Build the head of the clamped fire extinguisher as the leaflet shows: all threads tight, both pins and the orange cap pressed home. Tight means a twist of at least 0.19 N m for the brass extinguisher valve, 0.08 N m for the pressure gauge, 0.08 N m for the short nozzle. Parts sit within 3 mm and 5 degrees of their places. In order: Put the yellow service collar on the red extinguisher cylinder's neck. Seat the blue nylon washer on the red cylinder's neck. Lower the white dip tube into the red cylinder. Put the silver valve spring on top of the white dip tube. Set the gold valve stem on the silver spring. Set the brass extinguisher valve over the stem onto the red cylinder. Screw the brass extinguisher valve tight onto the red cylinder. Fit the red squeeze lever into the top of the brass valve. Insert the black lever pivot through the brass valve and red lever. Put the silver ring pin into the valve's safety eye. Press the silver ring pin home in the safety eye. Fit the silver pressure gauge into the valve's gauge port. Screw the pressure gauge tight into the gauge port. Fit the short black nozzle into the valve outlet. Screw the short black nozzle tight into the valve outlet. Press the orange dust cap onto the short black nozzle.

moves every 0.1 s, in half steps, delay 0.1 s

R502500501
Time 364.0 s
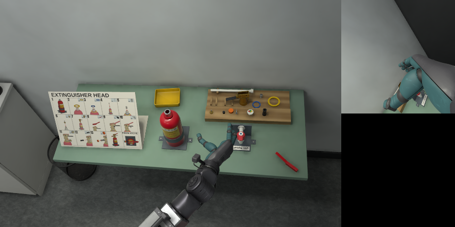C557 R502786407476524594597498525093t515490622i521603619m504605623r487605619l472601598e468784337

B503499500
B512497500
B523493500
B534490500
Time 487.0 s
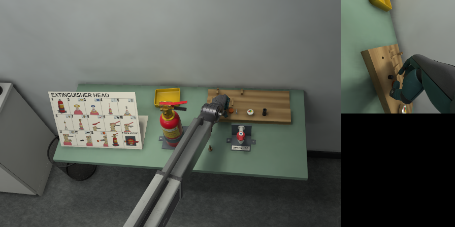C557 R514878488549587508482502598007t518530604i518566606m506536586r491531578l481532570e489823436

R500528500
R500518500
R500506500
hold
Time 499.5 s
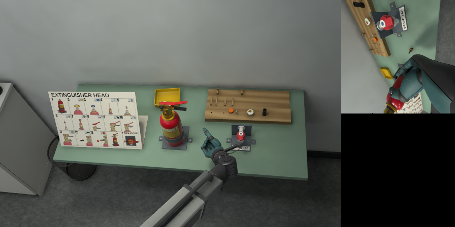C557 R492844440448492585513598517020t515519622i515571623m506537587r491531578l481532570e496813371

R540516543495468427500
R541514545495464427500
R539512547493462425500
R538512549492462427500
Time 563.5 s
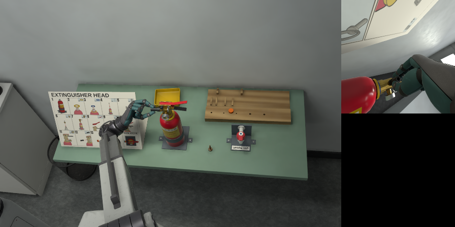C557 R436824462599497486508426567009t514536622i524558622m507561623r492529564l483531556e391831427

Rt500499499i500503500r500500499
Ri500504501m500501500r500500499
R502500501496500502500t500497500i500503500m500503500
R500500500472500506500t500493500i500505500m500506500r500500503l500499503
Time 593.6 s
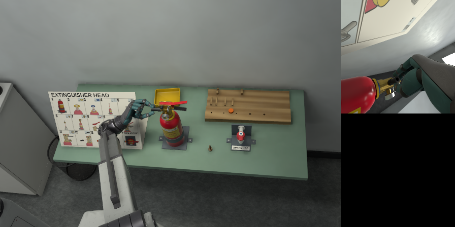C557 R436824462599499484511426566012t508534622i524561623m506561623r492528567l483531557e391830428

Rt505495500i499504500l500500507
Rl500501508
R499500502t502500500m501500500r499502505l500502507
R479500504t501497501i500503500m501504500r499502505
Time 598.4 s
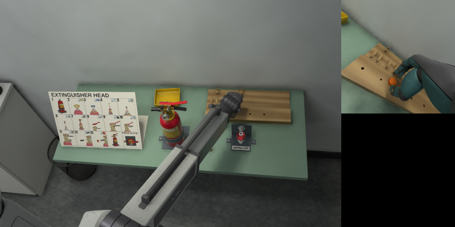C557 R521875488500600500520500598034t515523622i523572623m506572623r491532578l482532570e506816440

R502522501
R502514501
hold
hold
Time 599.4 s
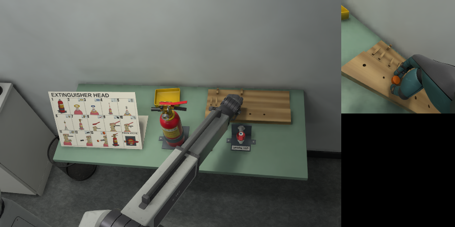C557 R521879488500600500519500598026t515527622i523567623m506567623r491532578l482532570e507820440

Rt500505500i500494499m500495500
R502502501t500501500i500495499m500494500
Rt500505498i500498500m500498499
Rt501513495i499496499m500495497r500499496l501500498
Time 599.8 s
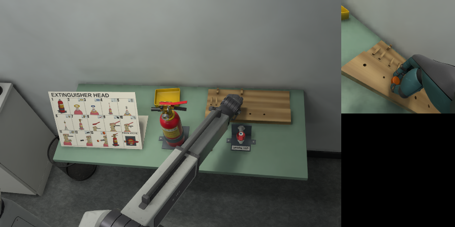C557 R521879488500600500519500598019t515529623i524562623m506563624r491532578l482532570e507820441

Rt502520493i499493498m499493496l502499496
Rt502519493i498491498m499491496r500499496
Rr500499496l502499496
R500494500t502517494r500499496l501499496
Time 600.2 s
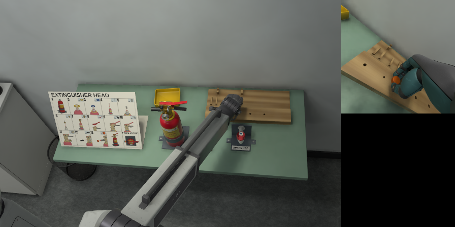C557 R521879488500600500519500598016t515531622i524562623m506563623r492531575l483531567e507820441

R500480500r500499496l501499496
R499458502500498497500r500499496l501499496
R493436505498498490500r500499496l501500497
R480414509495496483500r500499496l501500497
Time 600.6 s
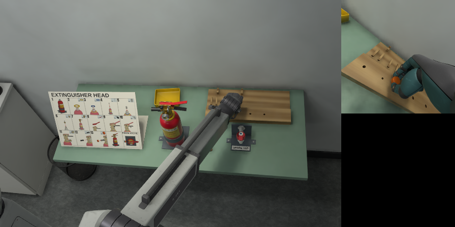C557 R520875488501600500519500598016t515531622i523561623m506562623r492529571l484530562e506816440

R460398514492494475500r500499496
R442394518490494471500
R428400519489494468500r500500496l500501499
R417410518488494464500
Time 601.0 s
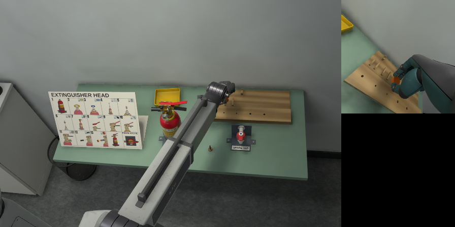C557 R513854491518598495515503599016t515531622i523561623m506562623r492528567l484530558e493797444

R406418514489494463500
R397426507487492462500
R392434500487492462500
R389444495487492462500
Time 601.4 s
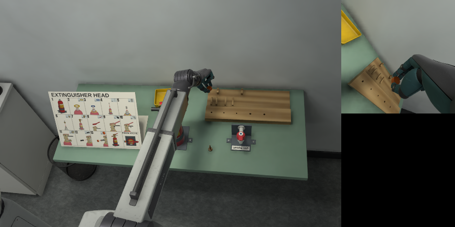C557 R494835493545589488512508599016t515531622i523561623m506562623r492529565l483531557e465783447

R385454487486492460500
R382464477484492459500
R382472471486492460500
R382482464487492459500
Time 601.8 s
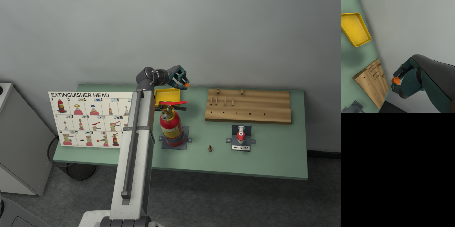C557 R469823490570570484509514599016t515531622i523561623m506562623r492529565l483531557e434779446

R384490456485492457500
R388500448484494459500
R392508439484494459500t501517494r500500498
R402516431484492456500
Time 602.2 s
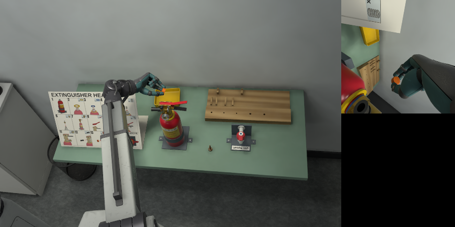C557 R444819481589543483508521597016t515531622i523561623m506562623r492529565l483531557e404785439

R413524423484492453500
R447526432485494457500
R496520453488496467500
R520514475489498481500
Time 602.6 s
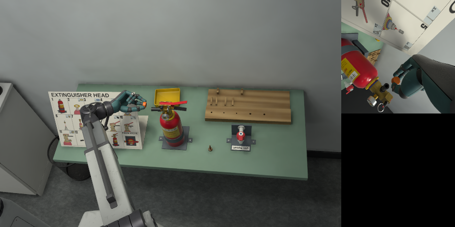C557 R426822465599509487510527596016t514531622i523561623m506563623r492528565l483531557e384799424

R516508490493500492500
hold
hold
R503500503
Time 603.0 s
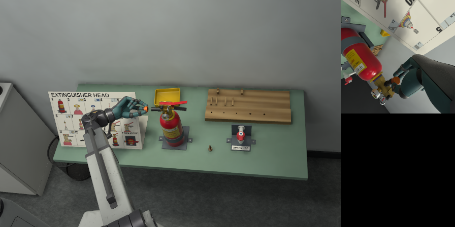C557 R428823462599499488512531594016t514531622i523561623m506563623r492528565l483531557e385803421

hold
hold
R506500502
hold
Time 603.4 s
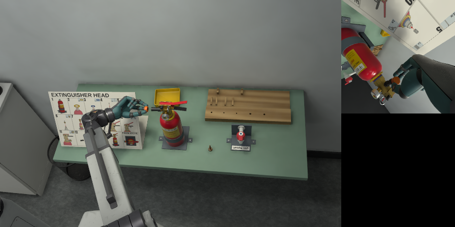C557 R428823462599500487512531594016t514531622i523561623m506563623r492528565l483531557e385803421

hold
hold
R514502501502494504500t503526489i498487496m500486494
R526504500502490507500t504533483i497482494m500482491
R527504499501492506500t505534483
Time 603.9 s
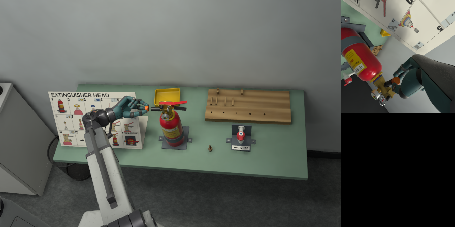C557 R429823462599501489510531595016t514531622i523561623m506562623r492528565l483531557e387803421

R521502499t505535483i497481494m498481491
R516500500m497481491
R516500500500502500500
R516500500
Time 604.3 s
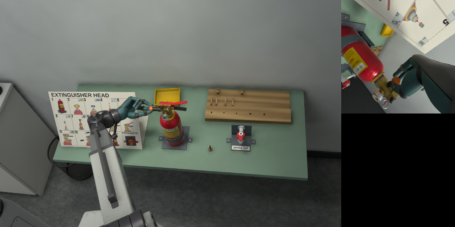C557 R434824462600503493506530595014t514531622i524558622m503561622r492528565l483531557e391802418

R517500501
R521500499t506536481i497484494
R524500499500502500500
hold
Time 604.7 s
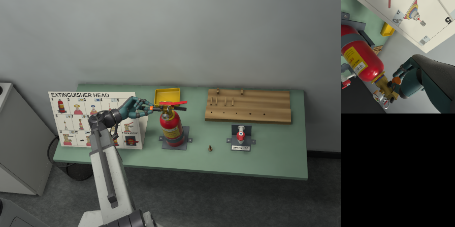C557 R435824462600503492507530595013t514531622i524557622m505561622r492528565l483531557e392802418

R520500501
hold
hold
R510500503t503519493i497493498m501491496r500500499
R503500503t500500501i500501500m500501500r500500501l500500501
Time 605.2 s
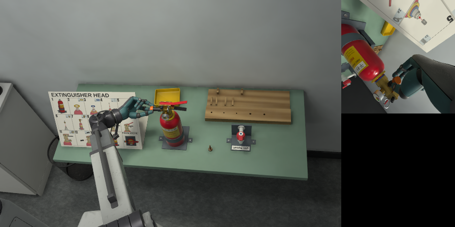C557 R435824462600503491507530595013t514531621i525557622m505561622r492528565l483531557e393802419

R503500503t500500499r499500500l500500499
Rt500501499r500500499l501500500
Rt500501499i500501500m500501500r500500499l501500500
Rt500501500
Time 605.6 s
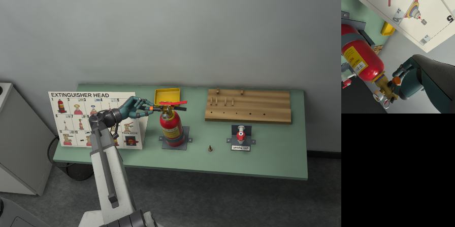C557 R435824462600503491508530595017t514528621i526558622m505562622r492528565l483531556e392802419

Rt500497500i500505501m500505500r500500501l500500501
Rt501494500i499510501m500509500r499501506l499500505
Rt501491500i499515501m501511501l500499507
Rt501495500i498509500m501507500l500501509
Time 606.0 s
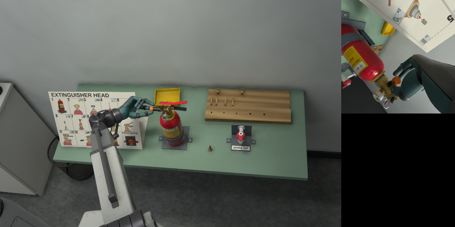C557 R435824462600503491508530595029t514524622i525566623m505569622r492529569l483531559e392802419

Rt500500501m501502500r500501503l500501505
Rm501499500r500501503
R500500500t500502500i500499500m501498500r500501503l500501502
Rr500501503l500501502
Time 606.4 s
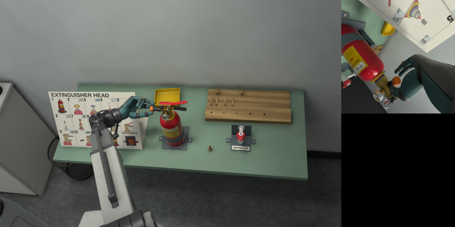C557 R435824462600503491508530595036t515522622i524573623m506573623r492530574l482531565e392802419

Rr500501503l500501502
Rl500501505
hold
Rl500500502
R496500502t500496500i500504500m500504500l500500501
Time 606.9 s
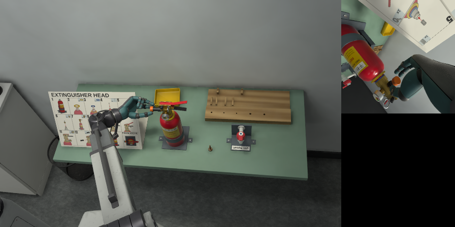C557 R435824462600503491508530595034t515523622i524572623m506572623r492532578l482532570e392802419

R487500503499500502500t500493500i500507500m500507500
R479498504t500490500i500510500m500510500
R473498504t500489500i500511500m500511500
R468498505t500489500i500511499m500511500
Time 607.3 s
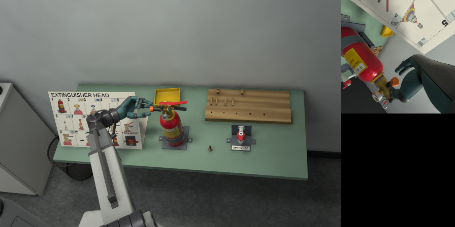C557 R432824462600503491507531595048t515516622i524579623m507579623r492532578l482532570e389802419

R465498502t500490500i500510499m500510500
R458492497t500493500
R452484490
R449476484
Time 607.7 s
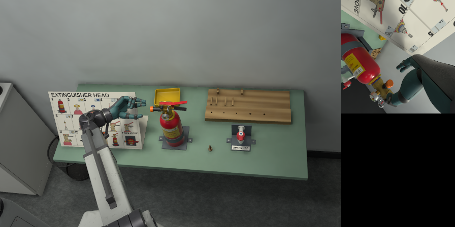C557 R423823462600503491507531595073t515504622i524592622m507592623r492532578l482532570e382801420

R449470477
R452468474
R459472477
R468478482
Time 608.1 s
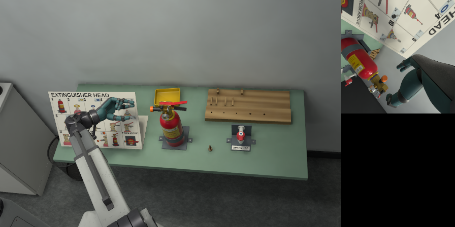C557 R412817458600504491507531595075t515503622i524593622m507592623r492532578l482532570e373796416

R476484488
R487492494
R496498499
hold
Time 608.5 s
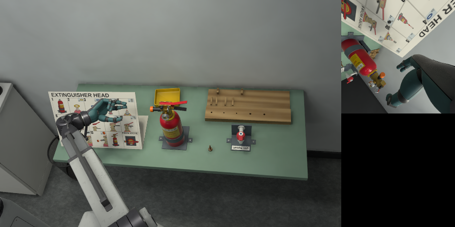C557 R406813455600503491507531595075t515503622i524593622m507592623r492532578l482532570e368793413

R502500501
hold
hold
hold
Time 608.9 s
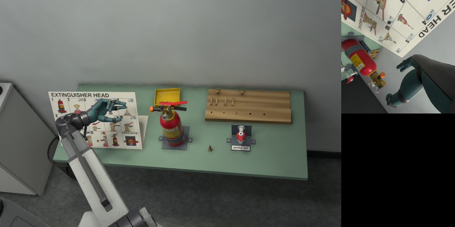C557 R405813454600503491507531595075t515503622i524593622m507592623r492532578l482532570e367793413

hold
hold
hold
hold
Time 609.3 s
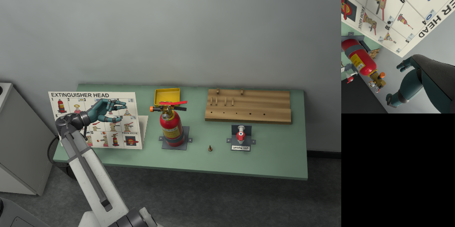C557 R405813454600503491508531595075t515503622i524593622m507592623r492532578l482532570e367793413

done
